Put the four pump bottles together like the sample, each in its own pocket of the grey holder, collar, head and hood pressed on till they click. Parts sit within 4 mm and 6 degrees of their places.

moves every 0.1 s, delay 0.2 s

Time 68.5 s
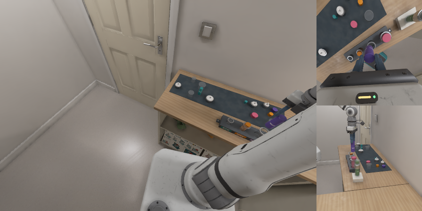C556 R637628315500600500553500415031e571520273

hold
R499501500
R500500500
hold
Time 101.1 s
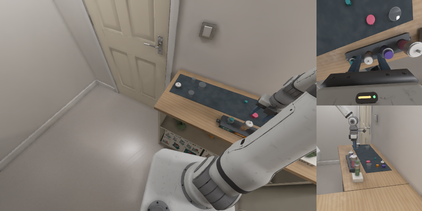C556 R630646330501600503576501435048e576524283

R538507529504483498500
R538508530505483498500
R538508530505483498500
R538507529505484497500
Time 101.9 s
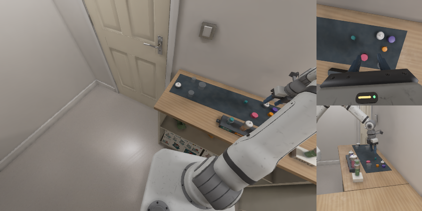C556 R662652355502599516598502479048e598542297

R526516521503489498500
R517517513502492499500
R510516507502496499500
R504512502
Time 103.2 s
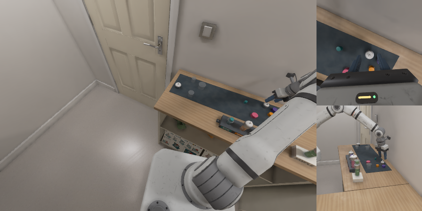C556 R676664366500598522600500500048e611561305

R500525500
R500518499
R500511499500500500474
R500505500
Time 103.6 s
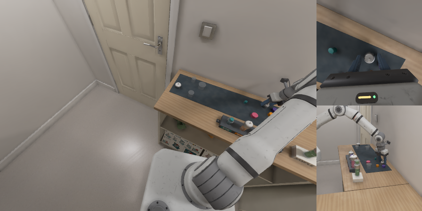C556 R676674366500598522600500500048e613566307

R500503500
hold
hold
hold
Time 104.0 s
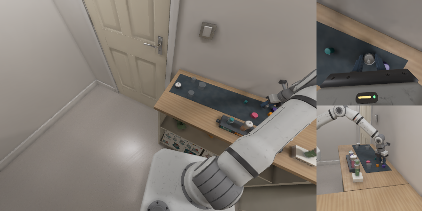C556 R676676366500598522600500501033e614568308

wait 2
R498493499
R494485498500501500500
R486479494500504500500
R477477489500506500500
R467478485500508500500
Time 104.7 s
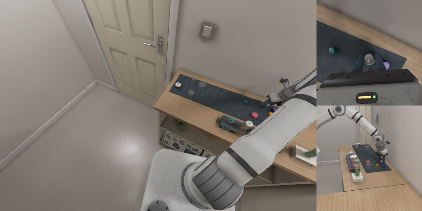C556 R674673366500598522600500499032e613565307

R459479482500510500500
R455482480500512500500
R455484479499512501500
R455486479499512501500
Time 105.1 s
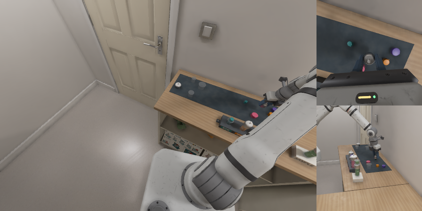C556 R660664359504597522599499486032e603550302

R455486479500512501500
R454486479500512500500
R454486479500512500500
R455486479499512501500
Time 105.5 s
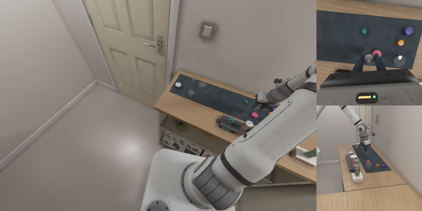C556 R641658350507597521595500468032e590536296

R455486479499512501500
R455487479500511501500
R454490480500511500500
R459495482500510500500
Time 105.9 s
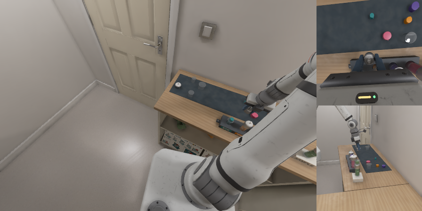C556 R621652341511598519588500452032e575526288

R467501485500509501500
R478508489500506501500
R488512494500504500500
R495511498
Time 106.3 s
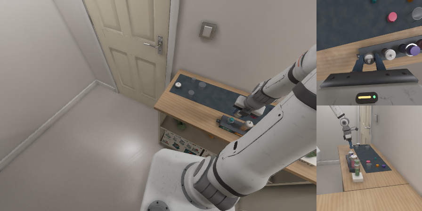C556 R606651334513598518580500440032e564520281

R499508500
hold
hold
hold
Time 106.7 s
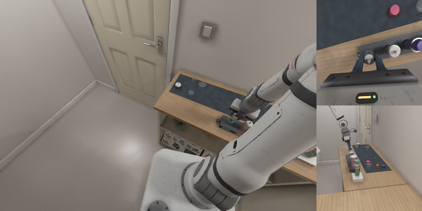C556 R604655333514598517579500439032e564521282

R500506501496500503500
R500512502493500505500
R501514502492500506500
R501510501494500505500
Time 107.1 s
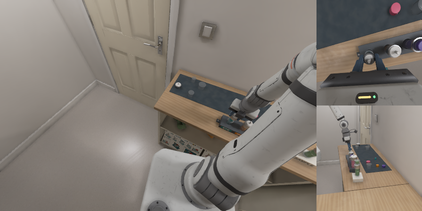C556 R604657334511598514579500439032e565521284

R500506500496500503500
R500504500
R499503499
R498501497
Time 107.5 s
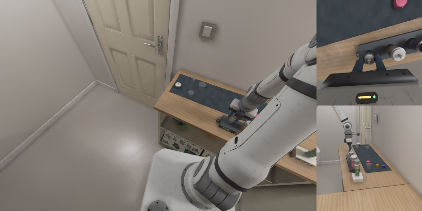C556 R604661334505600506579500439032e570525290

R498501497501500500500
R499502499502500499500
R500502500504500497500
R501501501506500495500
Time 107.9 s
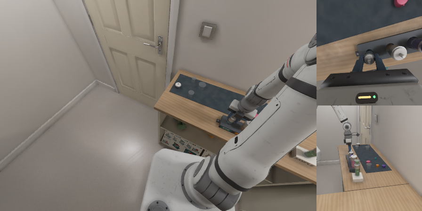C556 R603662333506600507579500439032e570525290

R500501500507500495500
R500501500506500496500
R501500500503500497500
hold
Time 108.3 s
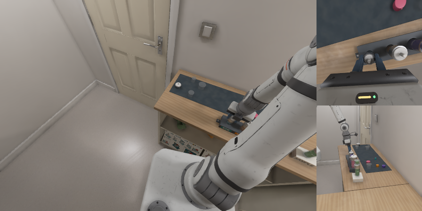C556 R603662333512598515579500439032e569524289

hold
hold
R500504500
R500509500
R500510500
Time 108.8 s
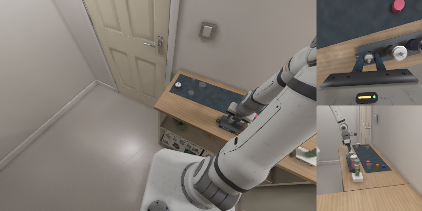C556 R604662333513598517579500439032e568524288

R500512500
R500513500
hold
hold
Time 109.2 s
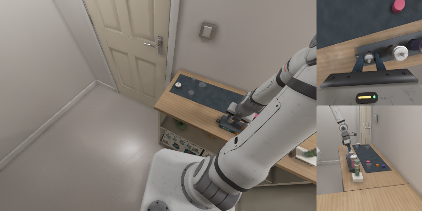C556 R604663334514597518579500439033e570524290

R500507499
R500501499
R500497499
R500494499
R500494500
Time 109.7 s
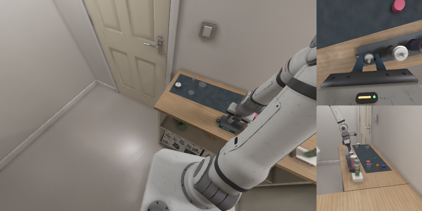C556 R604663333514598517579500439032e569524289

hold
hold
hold
R500503500
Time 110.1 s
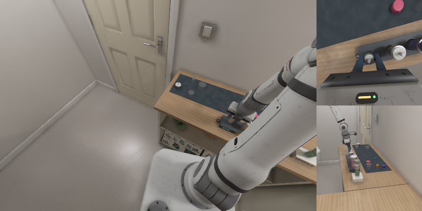C556 R604661333513598517579500439032e568523288

R500506500500500500513
R500506500
hold
hold
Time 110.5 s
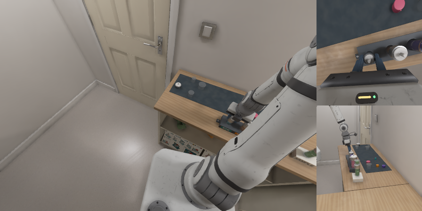C556 R603663333513598517579500439037e569524289

hold
hold
R500491500
R499482500
R497471502
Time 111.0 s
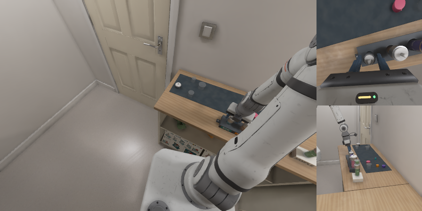C556 R603663333513598517579500439045e569524289

R494467507500499500514
R483473520499496501500
R471484532498494502500
R465494540497494502500
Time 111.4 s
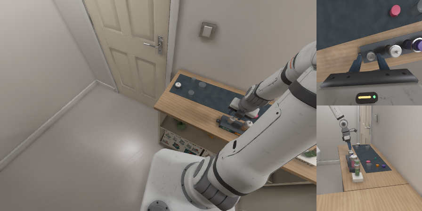C556 R602653335514598517579500439045e562520282

R463500542497494502500
R463503542497493502500
R463504542497493502500
R463505541497493502500
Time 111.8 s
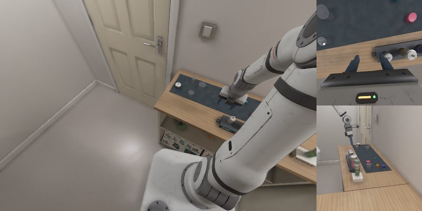C556 R589649350510598514584499446059e557521287

R463505541497493502500
R463505541497493502500
R463505542498493502500
R463505541498494502500
